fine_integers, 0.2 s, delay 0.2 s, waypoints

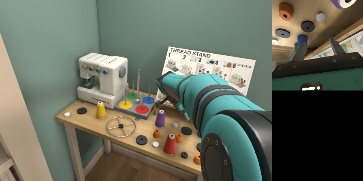R 195 -592 105, -37 -38 -85, 72 -70 0, 69. Base. Camera 164 133 632, 32 -80 -51, -92 -39 4
19548,-59243,10463,26101,10994,-7398,6907,0,0,0

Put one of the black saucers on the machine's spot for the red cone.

16006,-58253,4208,26350,10577,-7482,6907,-15,18,8
